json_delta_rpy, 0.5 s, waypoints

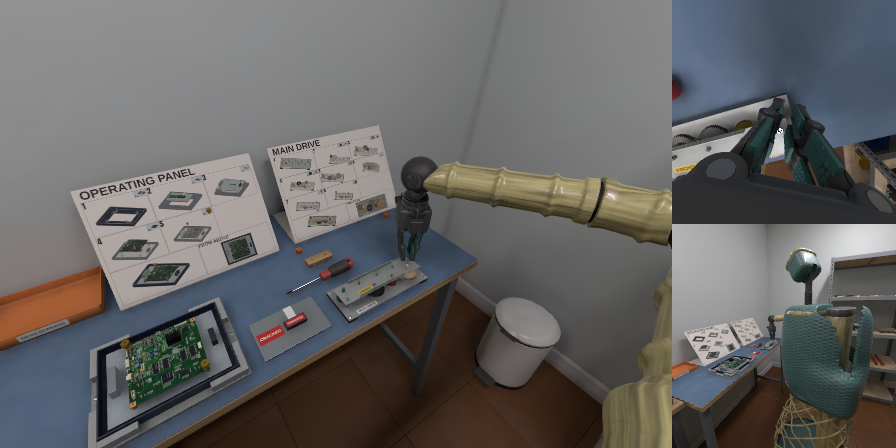R 674 -432 55, -1 0 -100, -34 -94 1, 13. Base. Head -20 35. Camera 133 -31 606, 77 -27 -58, -33 -94 0

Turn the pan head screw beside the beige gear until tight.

{"arm": {"position": {"x": -2.4, "y": 15.4, "z": -0.1}, "rotation": {"roll": 0.4, "pitch": -0.1, "yaw": 59.7}}}
